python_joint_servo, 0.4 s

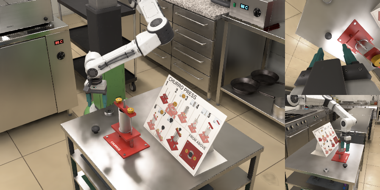R joints 15 86 117 101 -81 -65 102, 510 -371 997, 0 1 -100, 66 75 0, 64. Torso joints 606. Base. Camera 1837 -976 1949, -71 46 -53, 55 83 -1
arm.servo_j([0.261, 1.509, 2.036, 1.766, -1.412, -1.134, 1.781])
arm.gripper.move(0.064)
torso.move(0.606)
base.move(0.000, 0.000, 0.000)

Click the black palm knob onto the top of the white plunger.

arm.servo_j([0.357, 1.333, 2.117, 1.577, -1.287, -1.048, 1.699])
base.move(0.000, 0.000, -0.001)
